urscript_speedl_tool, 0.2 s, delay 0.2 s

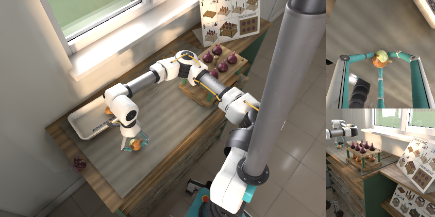R -142 929 425, 1 100 0, 59 0 80, 48, tips 0 -30 199, 27 15 199, -26 15 199. Base. Camera 969, -1 83 56, 100 1 0

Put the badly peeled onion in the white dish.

speedl(in_tool([0.000, 0.000, 0.000, 0.00, 0.00, 0.00]), a=5)
rq_move(211)
set_thumb([0.000, 0.022, -0.017])
set_index([-0.049, -0.029, -0.023])
set_middle([0.049, -0.028, -0.023])
set_base([0.000, 0.000, 0.00])
